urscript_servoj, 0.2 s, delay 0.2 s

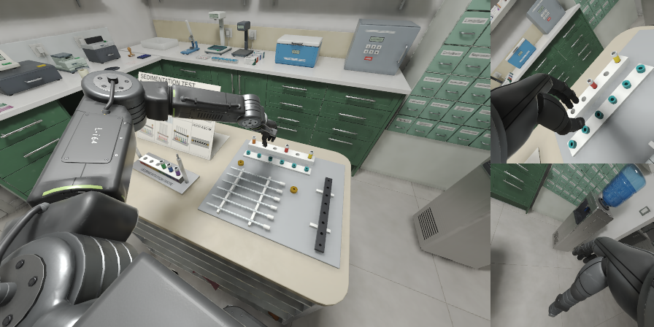R joints 5 123 5 134 83 -65 82, 416 -340 1116, 0 0 -100, 88 -48 0, 81, tips 13 -10 103, 18 89 104, 3 90 105, -11 90 102, -24 88 86. L joints 107 48 -118 96 65 -44 57, 624 222 988, 8 -2 -100, -99 11 -8, 23, tips 12 -22 104, 20 -58 105, 5 -57 105, -8 -34 55, -18 -33 50. Torso joints 723. Base. Head 29 45. Camera 124 40 1396, 62 35 -70, 49 -87 0
servoj([0.0805, 2.1537, 0.0884, 2.3316, 1.4460, -1.1258, 1.4337]) # right
rq_move(0) # right
set_thumb([0.013, -0.010, 0.103]) # right
set_index([0.018, 0.089, 0.104]) # right
set_middle([0.003, 0.090, 0.105]) # right
set_ring([-0.011, 0.090, 0.102]) # right
set_little([-0.024, 0.088, 0.086]) # right
servoj([1.8639, 0.8361, -2.0645, 1.6670, 1.1355, -0.7623, 0.9864]) # left
rq_move(183) # left
set_thumb([0.012, -0.022, 0.104]) # left
set_index([0.020, -0.058, 0.105]) # left
set_middle([0.005, -0.057, 0.105]) # left
set_ring([-0.008, -0.034, 0.055]) # left
set_little([-0.018, -0.033, 0.050]) # left
set_torso([0.723])
set_base([0.000, 0.000, 0.0000])
set_head([0.5114, 0.7805])

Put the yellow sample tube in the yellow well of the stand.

servoj([0.0834, 2.1522, 0.0868, 2.3318, 1.4475, -1.1261, 1.4317]) # right
servoj([1.7140, 0.4494, -1.9254, 1.1464, 1.5271, -0.7278, 0.4608]) # left
rq_move(181) # left
set_thumb([0.012, -0.021, 0.104]) # left
set_ring([-0.009, -0.034, 0.055]) # left
set_base([0.000, 0.000, -0.0001])
set_head([0.5103, 0.7802])
